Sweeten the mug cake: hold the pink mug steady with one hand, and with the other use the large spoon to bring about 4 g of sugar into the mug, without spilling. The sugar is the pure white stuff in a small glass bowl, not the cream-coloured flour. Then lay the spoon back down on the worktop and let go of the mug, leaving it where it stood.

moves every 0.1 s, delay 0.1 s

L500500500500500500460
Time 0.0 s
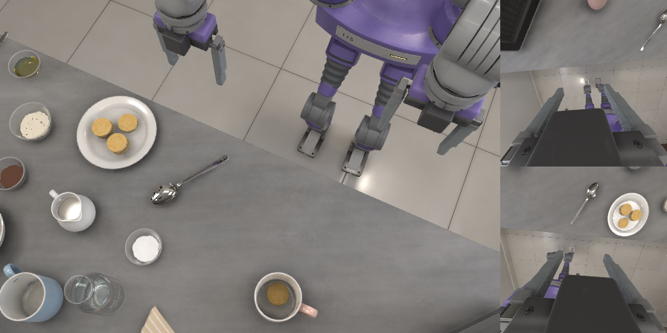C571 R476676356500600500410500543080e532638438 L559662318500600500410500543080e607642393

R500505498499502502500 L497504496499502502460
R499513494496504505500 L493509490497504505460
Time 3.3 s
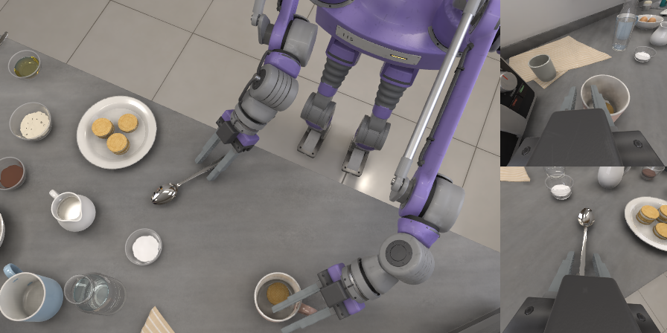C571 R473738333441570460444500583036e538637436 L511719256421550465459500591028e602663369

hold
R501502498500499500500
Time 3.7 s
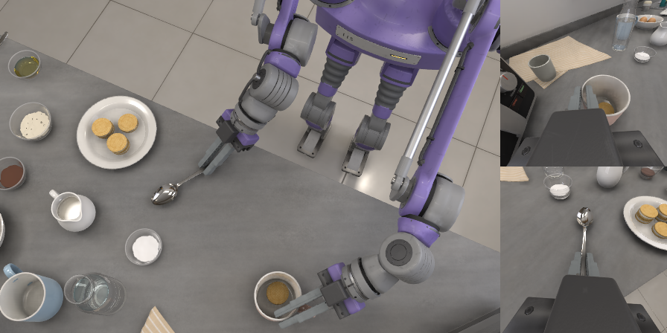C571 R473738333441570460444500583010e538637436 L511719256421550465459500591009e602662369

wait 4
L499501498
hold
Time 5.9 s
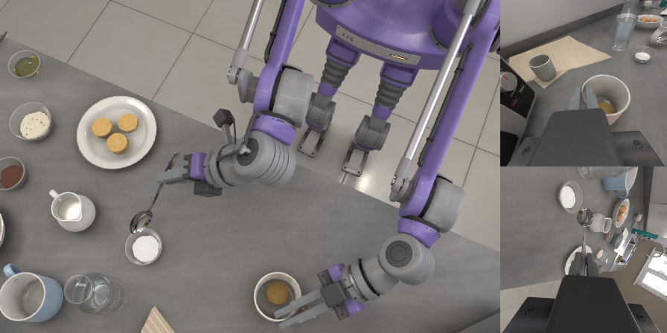C571 R457701314425565511434427484010e532659407 L511719256421550465459499591009e602663369

R490496486518483506500
R494500491512488504500
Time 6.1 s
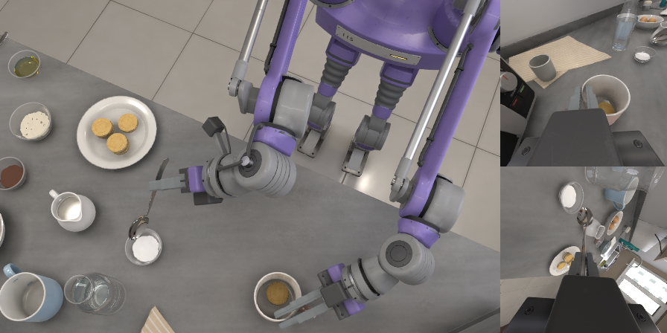C571 R455700311421560510440428465010e532661405 L511719256421550465459499591009e602663369

R497503495506493502500
R499504497503497501500
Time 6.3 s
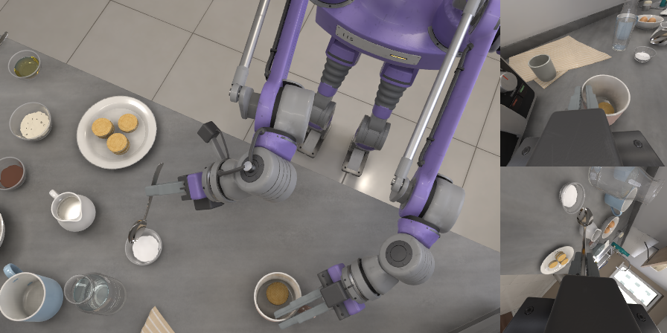C571 R454701310419558509444429457010e532661405 L511719256421550465459499591009e602663369

R499503499
hold
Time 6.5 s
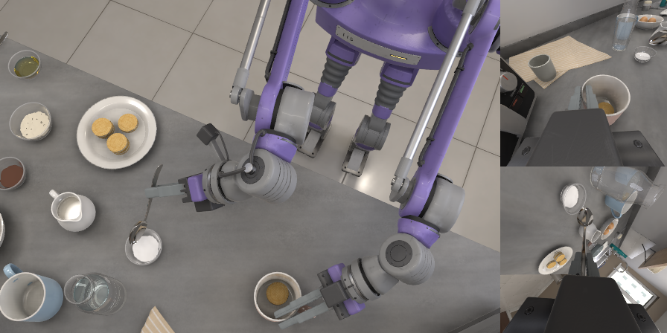C571 R454702310419558509445429456010e532662405 L511719256421550465459499591009e602663369

hold
hold
R498508499501498501500
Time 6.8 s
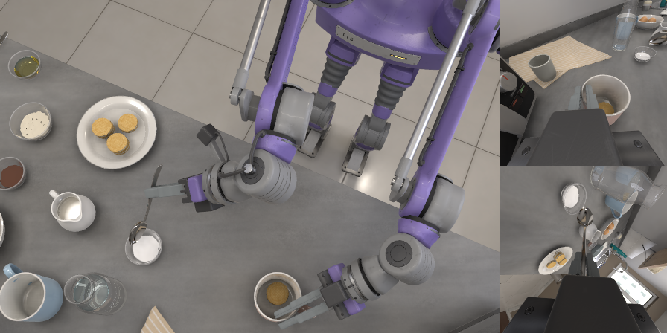C571 R454702310419558509445429456010e532662405 L511719256421550465459500591009e602663369

R497516499503497502500
R496521499503497502500
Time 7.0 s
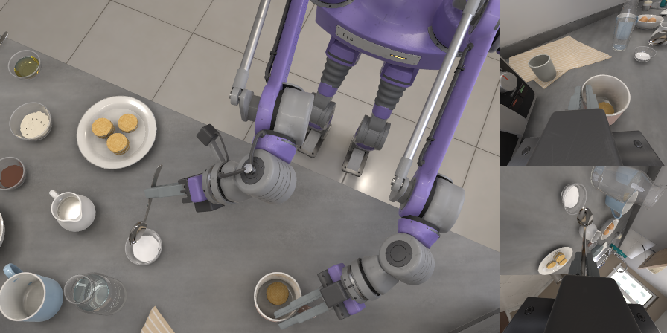C571 R454704310418557508446429454010e532661405 L511719256421550465459500591009e602663369

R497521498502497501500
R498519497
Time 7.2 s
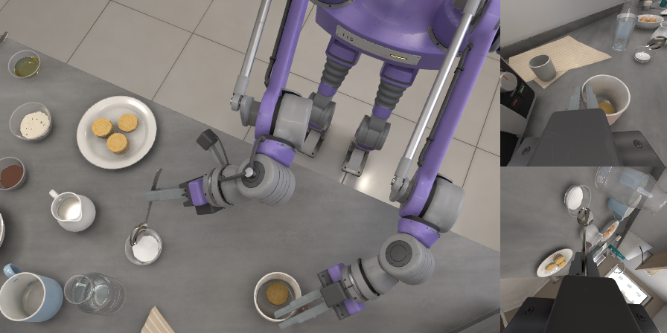C571 R453708310417556507448429452010e532662405 L511719256421550465459500591009e602663369

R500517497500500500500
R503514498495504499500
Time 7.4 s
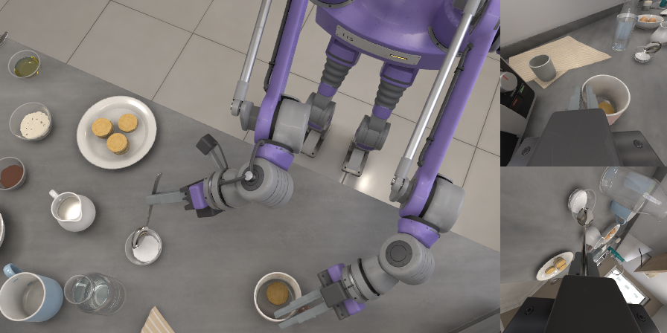C571 R453712309417556507449429451010e531663404 L511719256421550465459500591009e602663369

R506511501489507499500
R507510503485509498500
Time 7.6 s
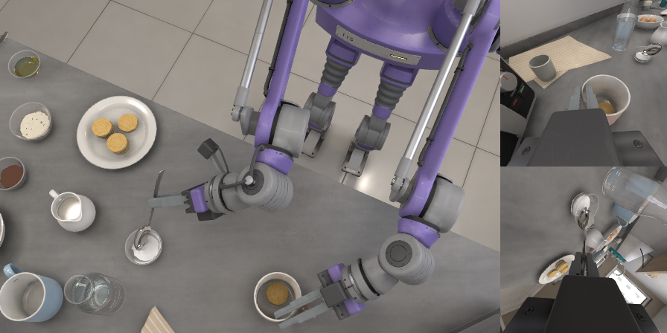C571 R453715309418556507447427457000e532663404 L511719256421550465459499591009e602663369

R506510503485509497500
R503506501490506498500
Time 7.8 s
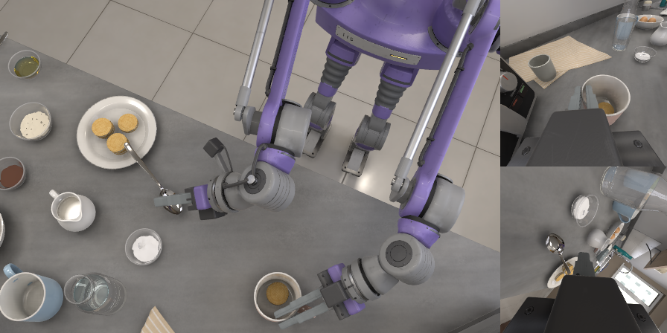C571 R455717310419558506443424469000e532661405 L511719256421550465459500591009e602663369

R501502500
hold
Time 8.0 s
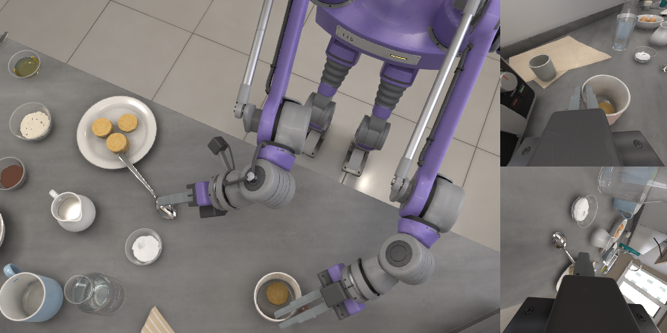C571 R455718310420559505441423475000e532661405 L511719256421550465459500591009e602663369

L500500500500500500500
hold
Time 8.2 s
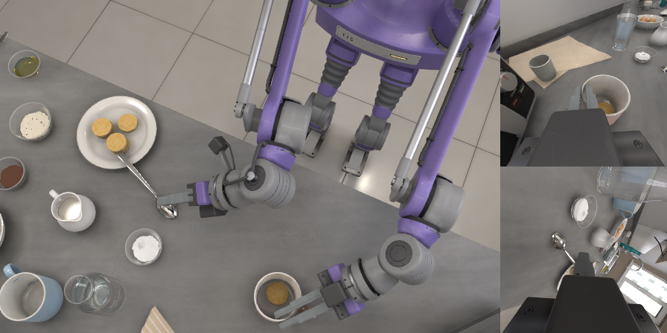C571 R455718310420560505441423475000e532661405 L511719256421550465459499591009e602663369

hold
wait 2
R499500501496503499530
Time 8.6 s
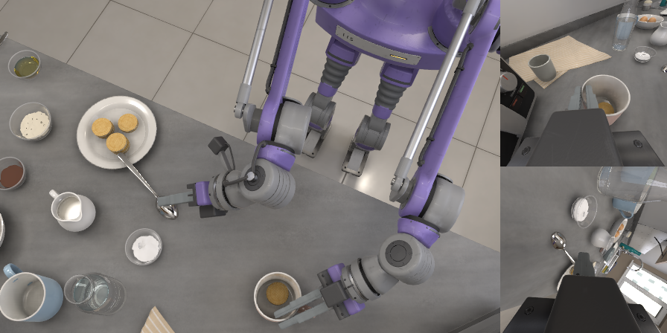C571 R455718310420560505441423475000e532661405 L511719256421550465459499591009e602663369

R498500502491507497500
R496501504485512494500
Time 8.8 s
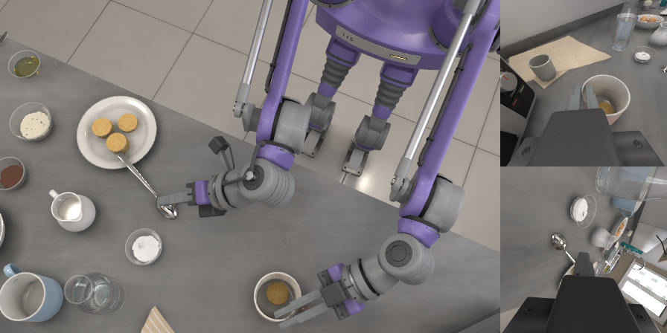C571 R455718310421561505439423483005e532661406 L511719256421550465459499591009e602663369

R494501506479517492500
R492501508476521491500
